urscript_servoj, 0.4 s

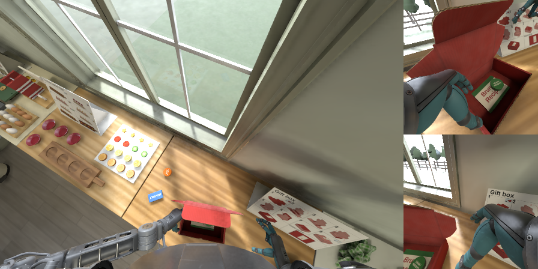R joints -33 78 -84 124 93 69 -9, 12 -253 220, 18 51 -84, 94 -34 0, 96, tips 15 -12 123, 24 106 124, 6 106 125, -10 41 66. L joints -21 57 -68 120 163 27 -114, 42 102 121, -35 -25 -90, -82 55 16, 67, tips 15 -6 125, 24 -88 125, 6 -88 125, -10 -40 66. Torso joints 675. Base. Head 0 69. Camera 216 0 963, 36 0 -93, 0 -100 0
servoj([-0.5792, 1.3673, -1.4604, 2.1724, 1.6226, 1.2105, -0.1568]) # right
rq_move(0) # right
set_thumb([0.015, -0.012, 0.123]) # right
set_index([0.024, 0.106, 0.124]) # right
set_middle([0.006, 0.106, 0.125]) # right
set_ring([-0.010, 0.041, 0.066]) # right
servoj([-0.3615, 0.9994, -1.1899, 2.0961, 2.8477, 0.4703, -1.9897]) # left
rq_move(77) # left
set_thumb([0.015, -0.006, 0.125]) # left
set_index([0.024, -0.088, 0.125]) # left
set_middle([0.006, -0.088, 0.125]) # left
set_ring([-0.010, -0.040, 0.066]) # left
set_torso([0.675])
set_base([0.000, 0.000, 0.0000])
set_head([0.0003, 1.1988])

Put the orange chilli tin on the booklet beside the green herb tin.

servoj([-0.5788, 1.3658, -1.4600, 2.1692, 1.6235, 1.2101, -0.1559]) # right
set_ring([-0.010, 0.041, 0.065]) # right
servoj([0.1959, 1.2995, -1.6458, 2.1098, 2.8252, 0.2179, -1.6157]) # left
rq_move(76) # left
set_thumb([0.015, -0.005, 0.125]) # left
set_middle([0.006, -0.088, 0.126]) # left
set_torso([0.676])
set_base([0.000, 0.000, 0.0005])
set_head([0.0004, 1.1976])
